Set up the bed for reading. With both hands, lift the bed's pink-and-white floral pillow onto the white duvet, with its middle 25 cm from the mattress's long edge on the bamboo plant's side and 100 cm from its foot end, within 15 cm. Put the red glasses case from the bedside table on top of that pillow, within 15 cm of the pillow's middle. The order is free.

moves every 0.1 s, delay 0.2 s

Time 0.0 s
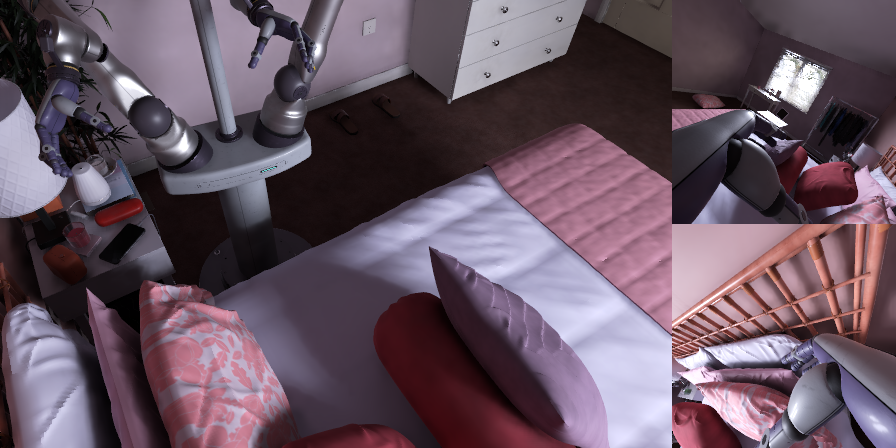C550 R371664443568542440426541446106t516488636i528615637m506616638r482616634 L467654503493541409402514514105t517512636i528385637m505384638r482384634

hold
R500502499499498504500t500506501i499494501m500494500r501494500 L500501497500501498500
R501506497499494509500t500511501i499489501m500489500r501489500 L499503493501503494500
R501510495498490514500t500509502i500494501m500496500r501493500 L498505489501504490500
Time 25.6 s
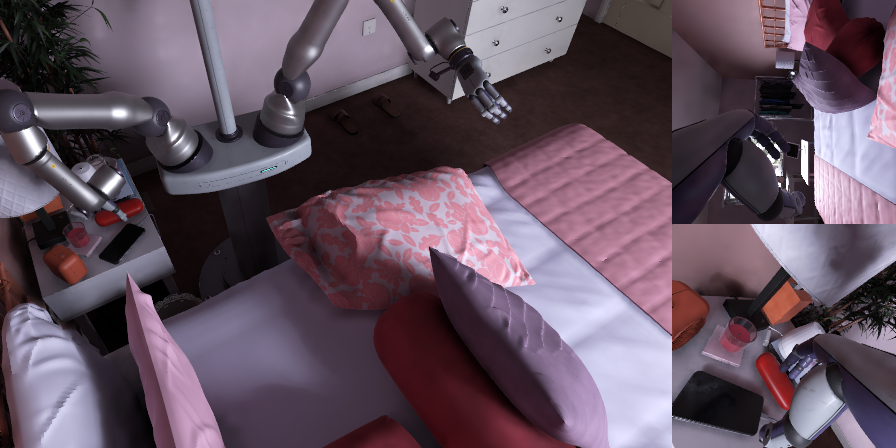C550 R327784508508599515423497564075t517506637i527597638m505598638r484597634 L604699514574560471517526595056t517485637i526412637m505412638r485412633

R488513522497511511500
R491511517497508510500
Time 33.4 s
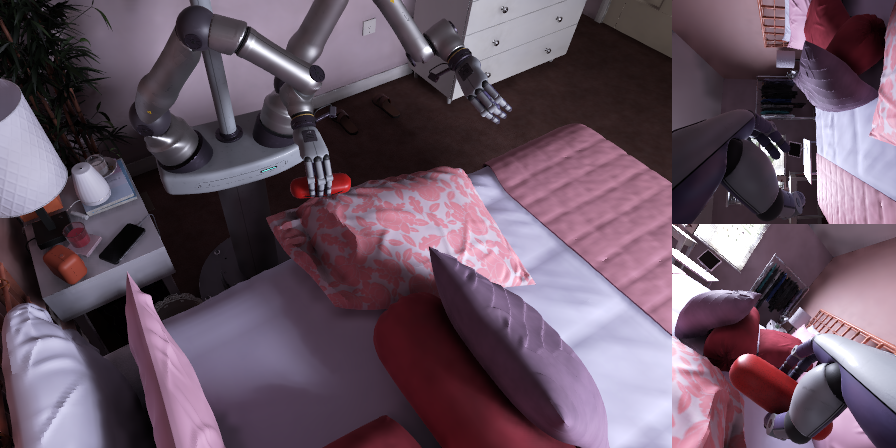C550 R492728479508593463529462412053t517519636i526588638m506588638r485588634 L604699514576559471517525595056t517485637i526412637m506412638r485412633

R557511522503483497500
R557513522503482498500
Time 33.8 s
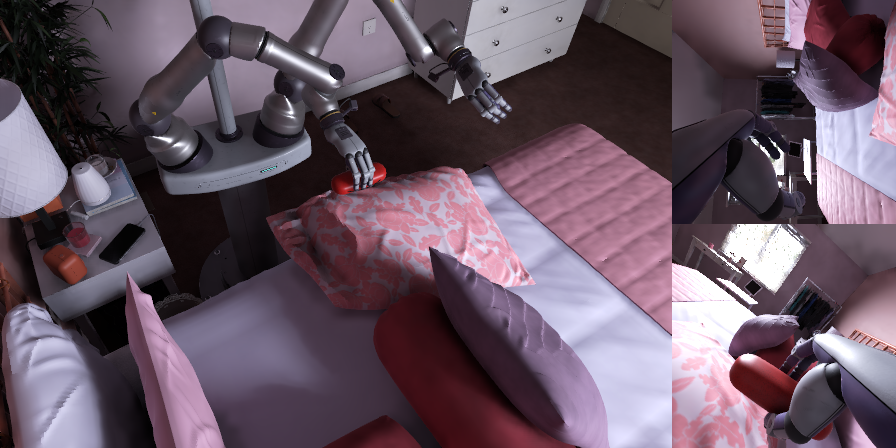C550 R517732489517594470550466421053t517519636i526588638m505588638r485588634 L604699514576559471517525595056t517485637i526412637m505412638r485412633

R548527508504484499500
R540532502503486500500
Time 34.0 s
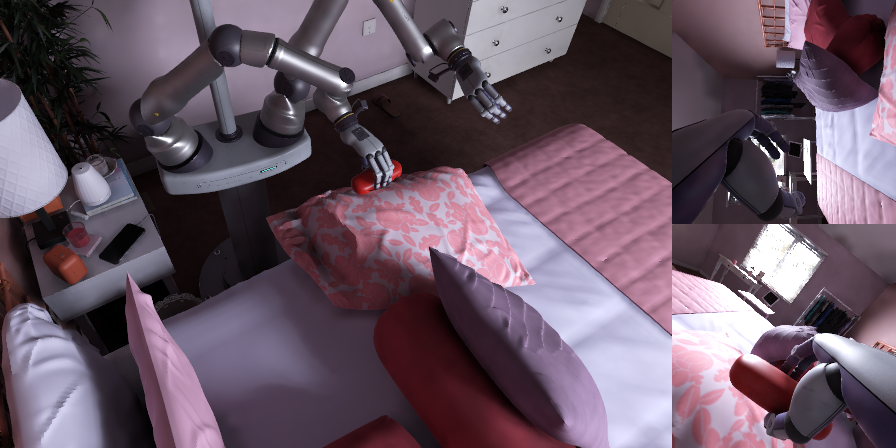C550 R529736493521594475560467427053t517519636i526588638m505588638r485588634 L604699514576559471517526595056t517485637i526412637m506412638r485412633

R531533496503490500500
R524530494503494500500
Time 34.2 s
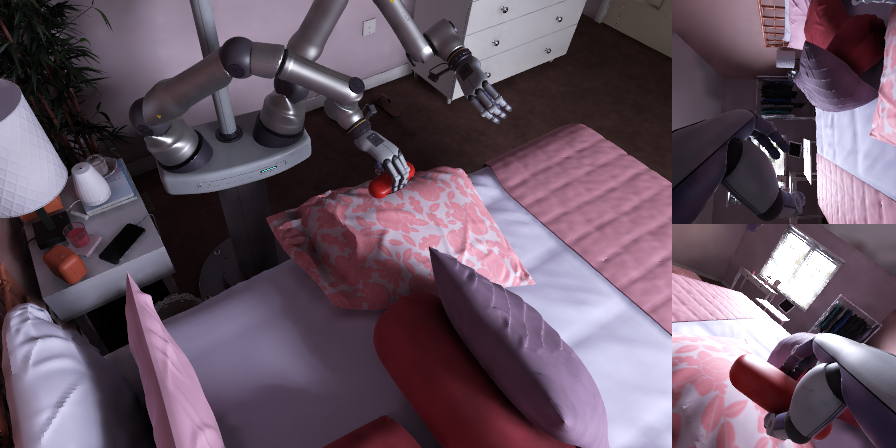C550 R540742496523595480569469434053t517519636i526588638m505588638r485588634 L604699514576559471517526595056t517485637i526412637m505412638r485412633

R518526493502496500500
R514521494501497500500
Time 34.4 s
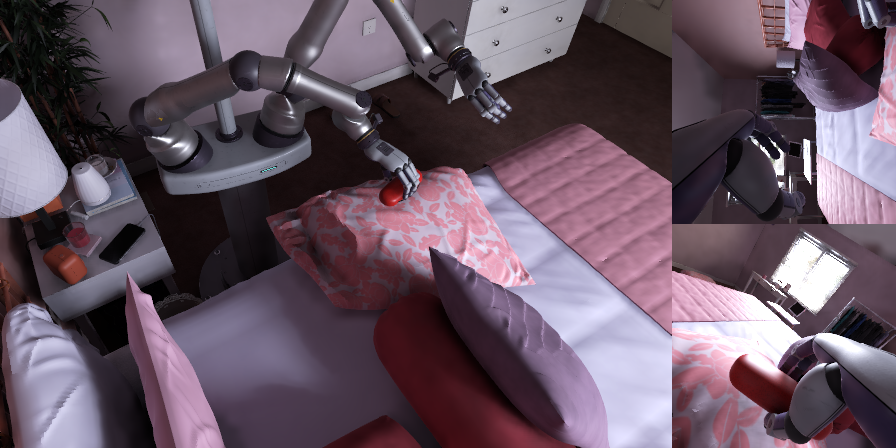C550 R546748495524596483573471438053t517519636i526588638m506588638r485588634 L604699514576559471517526595056t517485637i526412637m506412638r485412633

R508512496
Ri499489499m500492499
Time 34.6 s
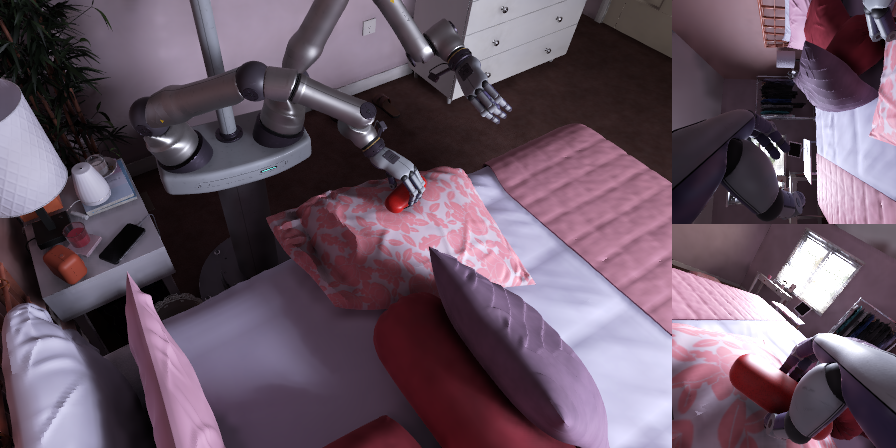C550 R549754494524596484575472440053t517519636i526588638m505588638r485588634 L604699514576559471517526595056t517485637i526412637m506412638r485412633

hold
R500501499
